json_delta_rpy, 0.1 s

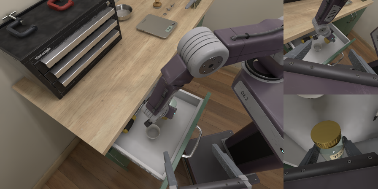R 360 -253 813, -39 -39 -83, 71 -71 0, 65. L 414 28 1114, -9 -78 -62, -100 9 3, 110. Camera 523 79 1517, -6 -53 -85, -97 21 -6

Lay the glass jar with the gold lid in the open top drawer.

{"right": {"position": {"x": 0.0, "y": 0.1, "z": -6.9}, "grip": 0.50}}
